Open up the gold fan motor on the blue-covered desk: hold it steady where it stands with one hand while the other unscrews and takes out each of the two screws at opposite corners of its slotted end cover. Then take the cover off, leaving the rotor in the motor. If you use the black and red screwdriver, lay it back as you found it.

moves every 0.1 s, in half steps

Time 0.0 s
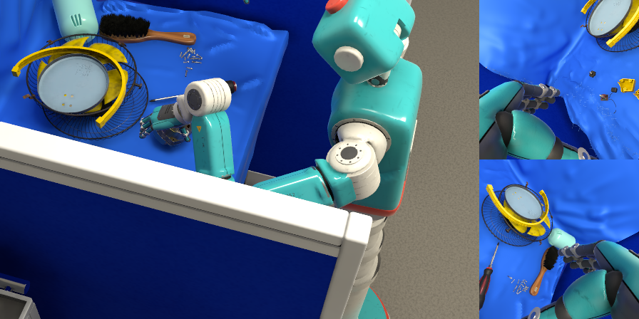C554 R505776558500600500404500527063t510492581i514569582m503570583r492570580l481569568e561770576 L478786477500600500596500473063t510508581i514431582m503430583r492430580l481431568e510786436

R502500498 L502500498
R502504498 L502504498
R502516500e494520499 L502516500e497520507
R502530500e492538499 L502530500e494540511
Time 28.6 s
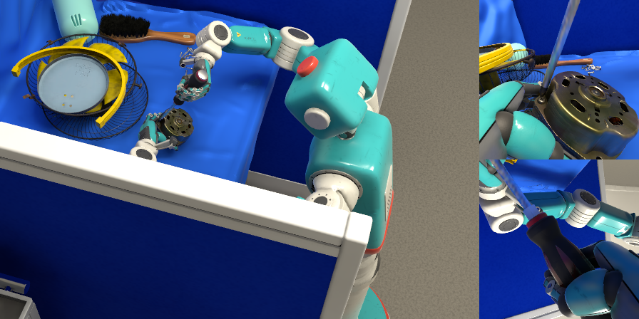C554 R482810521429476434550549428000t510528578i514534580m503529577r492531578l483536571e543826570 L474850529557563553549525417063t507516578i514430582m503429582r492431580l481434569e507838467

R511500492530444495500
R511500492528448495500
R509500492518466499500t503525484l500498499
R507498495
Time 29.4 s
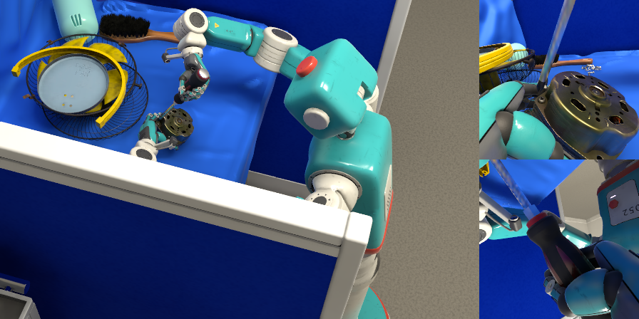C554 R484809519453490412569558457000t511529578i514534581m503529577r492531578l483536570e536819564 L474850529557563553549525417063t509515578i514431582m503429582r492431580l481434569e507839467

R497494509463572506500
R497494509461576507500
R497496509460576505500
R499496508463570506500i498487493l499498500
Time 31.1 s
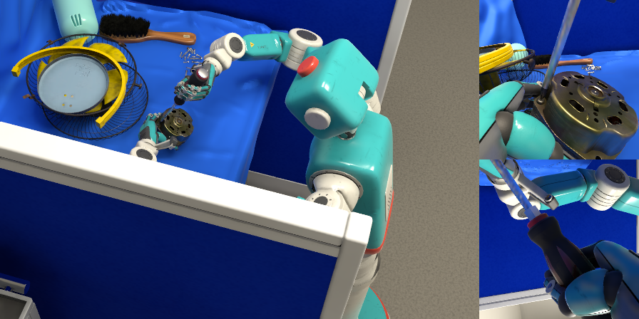C554 R481809523418468453534539415000t510529578i514534580m503529577r492531578l481535571e549830573 L474850528557563553549525417063t508515578i514430581m503429583r492431580l481434569e507838467

R509504490534434498500
R509504490536434498500
R509504490534436496500
R509504492530442495500
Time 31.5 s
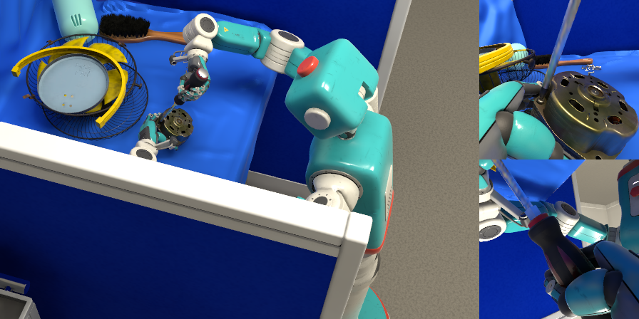C554 R483810520449486415567555451000t510529578i514534580m503529577r492531578l481535570e536822564 L474850528557563553549525417063t508515578i514430581m503429583r492431580l481434569e507838467

R509502494520464497500
R508500497
R508496499
R508492499496504503500
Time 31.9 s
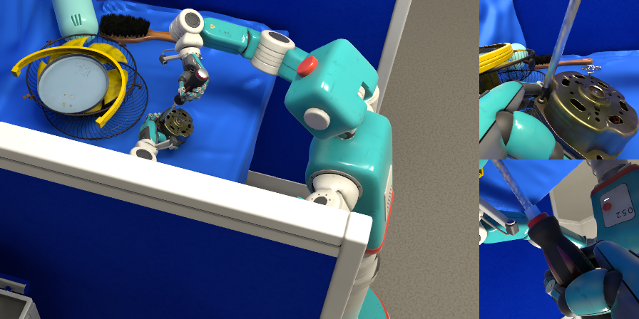C554 R484810519463495407575558467000t511529578i514534580m503529577r492531578l482535570e532818559 L474850529557563553549526417063t509515578i514430581m503429583r492431580l481434569e507839467

R504490499482532503500 Lt500491503m500511501r499506501
R499492504468560503500
R497494509460576505500e571550561
R495494509458582505500
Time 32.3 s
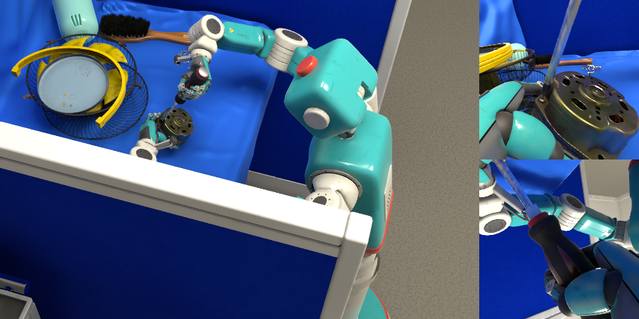C554 R482808521433477430554549432000t511529578i514534580m503529578r492531578l482535570e543826570 L474850529557563553549525417063t510516578i514431581m503429583r491432580l481434569e507839467

R497496509458578505500
R499496508463568506500
R501496506476540504500 Lt498491503i500515503r501505501
hold
